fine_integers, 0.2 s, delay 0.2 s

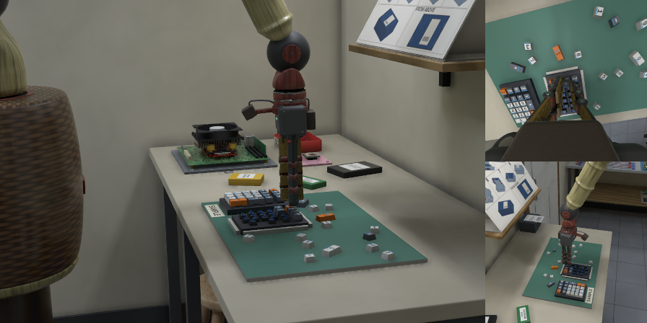R 602 -89 73, 1 0 -100, -21 -98 0, 15. Base. Camera 131 -1502 483, 25 94 -23, 96 -26 -3
60181,-8883,7342,-31214,3278,-207,1504,0,0,0

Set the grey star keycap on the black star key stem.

58158,-9145,6647,-31396,835,15,1299,3,4,0
